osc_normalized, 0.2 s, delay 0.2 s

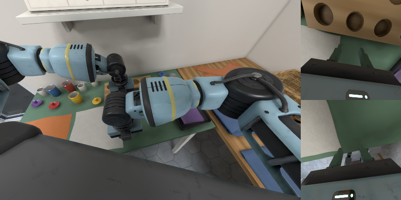R 306 131 59, 0 0 -100, 43 -90 0, 50. L 496 220 58, 0 0 -100, 43 -90 0, 50. Base. Head 12 52. Camera 184 15 493, 60 13 -79, 21 -98 0

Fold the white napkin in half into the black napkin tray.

[0.000, 0.000, 0.000, 0.000, 0.000, 0.000, 0.09, 0.000, 0.000, 0.000, 0.000, 0.000, 0.000, 0.08, -0.101, 0.203, 0.000, 0.000, 0.000]
